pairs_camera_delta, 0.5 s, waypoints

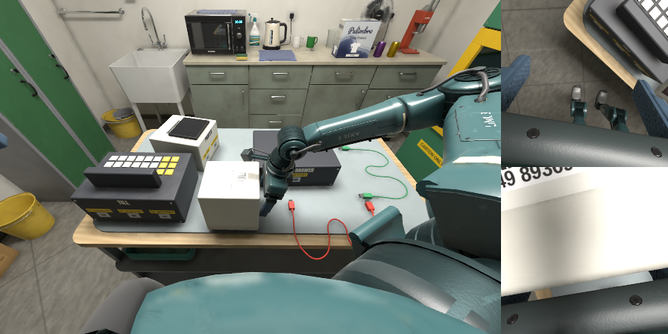R 37 89 560, -25 68 69, 2 -71 71, 92. L -423 -22 259, -12 52 85, 88 -35 34, 105. Base. Head -29 45. Camera 538, 0 -71 -71

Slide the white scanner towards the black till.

R: position x=-22 y=-1 z=-1 rotation rx=+0.2 ry=-1.1 rz=+0.9 | L: position x=-1 y=+0 z=+0 rotation rx=+0.0 ry=+0.1 rz=-0.1 | base forward=+0 left=+0 turn_left=+0.0 | head pan=+0.1 tilt=+0.0
